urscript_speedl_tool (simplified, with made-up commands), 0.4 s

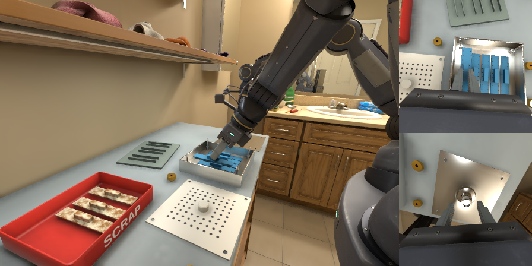R 206 222 813, 0 100 0, 8 0 100, 52. L 56 233 506, -48 85 23, 44 0 90, 11. Base. Camera 301, 1 31 95, 100 -3 0

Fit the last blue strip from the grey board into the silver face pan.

right: speedl(in_tool([0.001, 0.000, 0.001, 0.00, 0.00, 0.00]), a=5)
right: rq_move(135)
left: speedl(in_tool([-0.028, 0.002, 0.045, -0.01, 0.00, 0.02]), a=5)
left: rq_move(255)
set_base([0.000, 0.000, 0.000])
